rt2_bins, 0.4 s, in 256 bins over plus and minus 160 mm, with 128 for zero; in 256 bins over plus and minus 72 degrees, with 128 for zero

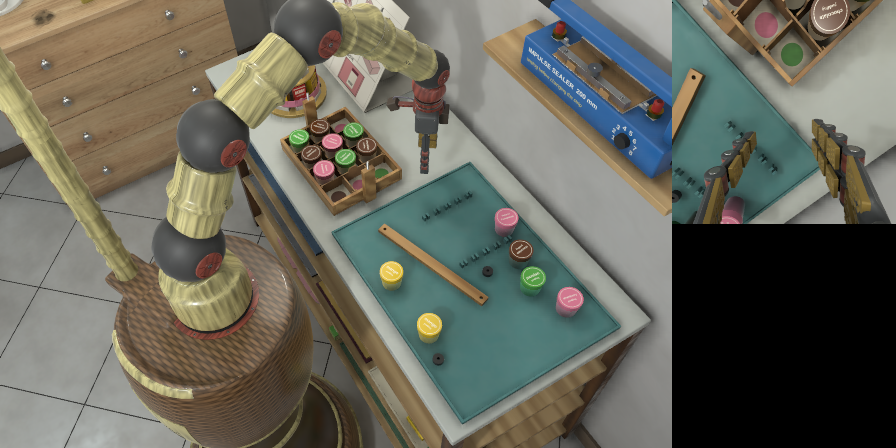R 656 -108 947, 1 0 -100, 89 46 1, 72. Base. Camera -272 -652 2199, 42 40 -82, 60 -80 -8

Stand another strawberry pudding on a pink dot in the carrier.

0 124 52 131 128 126 126 116 128 128 128
